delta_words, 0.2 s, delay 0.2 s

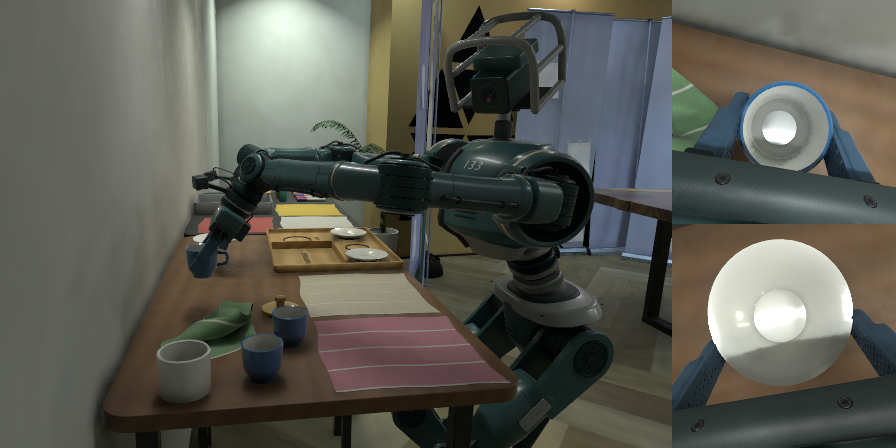R -268 306 1240, -34 94 -5, -17 -1 99, 107. L -258 282 957, -56 82 -11, -19 1 98, 61. Base. Camera 1185, 0 21 98, 100 -2 0

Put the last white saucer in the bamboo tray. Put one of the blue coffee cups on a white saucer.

R right 57 up 12 away 15 close 10 L right 60 up 14 away 38 tipaway 0 close 10 B500500500
